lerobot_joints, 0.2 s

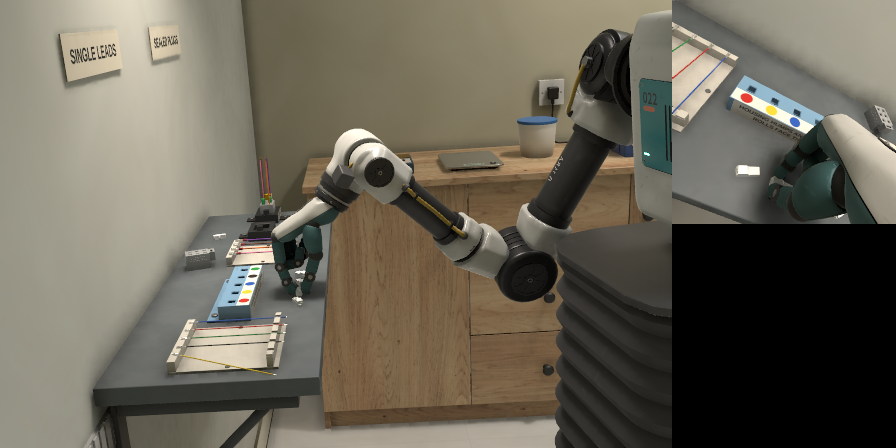R joints 22 15 118 12 -96 24, 510 -279 866, 4 17 -99, 97 -26 0, 0, tips 15 37 125, 16 57 126, 6 44 68, -10 41 60, -21 40 54. Torso joints 276. Base. Camera 599 781 1267, -14 -95 -28, -98 16 -7
{"j1.pos": 21.5, "j2.pos": 14.6, "j3.pos": 118.1, "j4.pos": 12.3, "j5.pos": -95.7, "j6.pos": 24.4, "grip.pos": 0, "thumb_x.pos": 15.4, "thumb_y.pos": 37.2, "thumb_z.pos": 124.8, "index_x.pos": 16.3, "index_y.pos": 57.3, "index_z.pos": 125.9, "middle_x.pos": 6.4, "middle_y.pos": 44.4, "middle_z.pos": 67.7, "ring_x.pos": -9.7, "ring_y.pos": 41.4, "ring_z.pos": 60.2, "little_x.pos": -21.2, "little_y.pos": 40.3, "little_z.pos": 54.4, "t1.pos": 276.3, "forward.pos": 0.0, "left.pos": 0.0, "turn_left.pos": 0.0}

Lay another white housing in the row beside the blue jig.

{"j1.pos": 21.5, "j2.pos": 14.6, "j3.pos": 118.1, "j4.pos": 12.4, "j5.pos": -95.6, "j6.pos": 24.4, "grip.pos": 1, "thumb_x.pos": 15.8, "thumb_y.pos": 40.7, "thumb_z.pos": 123.6, "index_x.pos": 16.7, "index_y.pos": 53.2, "index_z.pos": 124.6, "middle_x.pos": 6.4, "middle_y.pos": 44.2, "middle_z.pos": 67.2, "ring_x.pos": -9.8, "ring_y.pos": 41.0, "ring_z.pos": 59.5, "little_x.pos": -20.7, "little_y.pos": 40.4, "little_z.pos": 54.4, "t1.pos": 276.3, "forward.pos": -0.1, "left.pos": 0.2, "turn_left.pos": 0.0}
